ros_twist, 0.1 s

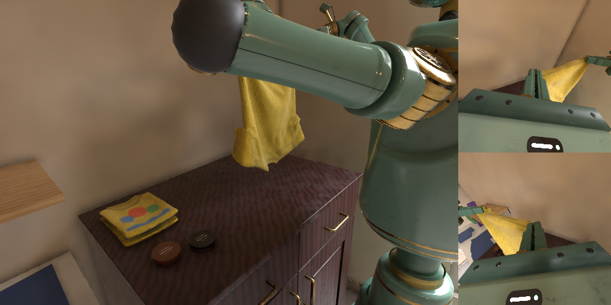R 487 -116 509, 77 61 -22, 62 -78 1, 4. L 489 137 511, 77 -60 -21, -61 -79 1, 3. Base. Camera -78 726 487, 69 -63 -35, -69 -72 -6

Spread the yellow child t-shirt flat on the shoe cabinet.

right_twist: {linear: {x: 0.000, y: 0.000, z: 0.000}, angular: {x: 0.00, y: 0.00, z: 0.00}}
right_gripper: {position: 0.003}
left_twist: {linear: {x: 0.003, y: -0.001, z: -0.002}, angular: {x: 0.00, y: 0.00, z: 0.00}}
left_gripper: {position: 0.002}
cmd_vel: {linear: {x: 0.000, y: 0.000}, angular: {z: 0.00}}
